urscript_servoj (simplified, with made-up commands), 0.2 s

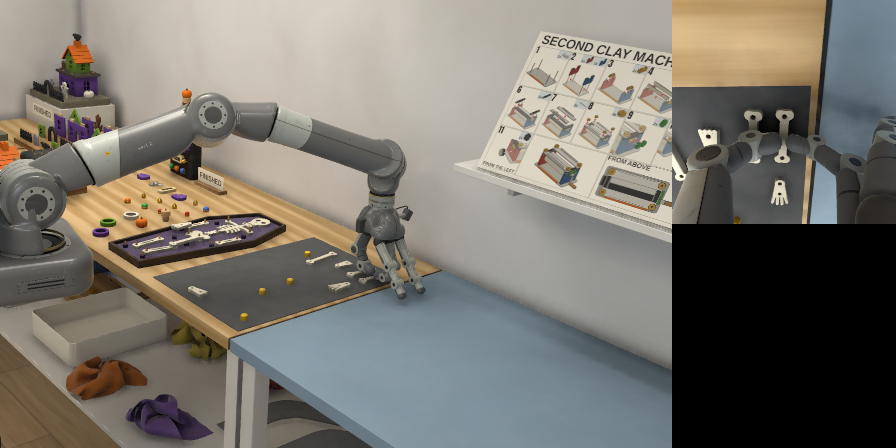R joints 1 64 -29 47 2 87 33, 786 -161 9, 0 0 -100, 14 -99 0, 4, tips 0 -15 159, 30 122 159, 0 12 161, -30 124 157. Torso joints 646. Base. Camera -275 -1666 786, 50 80 -34, 86 -51 7
servoj([0.0206, 1.1240, -0.5056, 0.8281, 0.0321, 1.5175, 0.5822])
rq_move(249)
set_thumb([0.000, -0.015, 0.159])
set_index([0.030, 0.122, 0.159])
set_middle([0.000, 0.012, 0.161])
set_ring([-0.030, 0.124, 0.157])
set_torso([0.646])
set_base([0.000, 0.000, 0.0000])

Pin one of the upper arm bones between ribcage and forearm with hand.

servoj([0.0205, 1.1168, -0.5073, 0.8250, 0.0254, 1.5305, 0.5785])
rq_move(255)
set_thumb([0.000, -0.013, 0.157])
set_index([0.030, 0.119, 0.162])
set_middle([0.000, 0.009, 0.158])
set_ring([-0.030, 0.116, 0.163])
set_base([0.000, 0.000, -0.0002])
